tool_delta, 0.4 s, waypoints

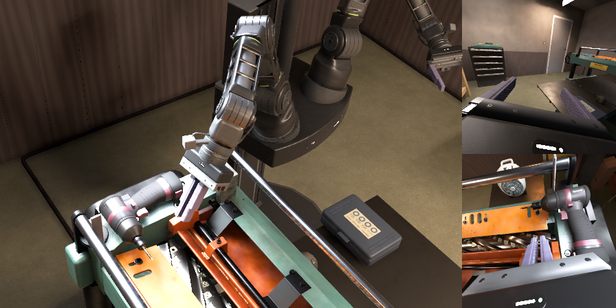R -32 1064 911, -38 84 -39, -68 3 73, 9. L 801 1142 1567, 17 14 -98, -98 15 -15, 110. Camera 1269, 5 69 72, 100 -7 0

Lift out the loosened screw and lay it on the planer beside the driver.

R496514466518507480497 L500500499500500500500
